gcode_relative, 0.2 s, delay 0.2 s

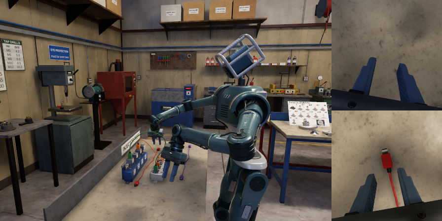R 530 -318 72, -7 -37 -93, -99 16 1, 35. L 426 344 153, 25 28 -93, 75 -66 0, 35. Base. Camera 401 1220 628, 4 -98 -20, -100 -4 0

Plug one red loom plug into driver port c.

T1 G91 G1 X-1.5 Y-7.2 Z-17.8 A-0.5 B-0.1 C0.0 S34.8
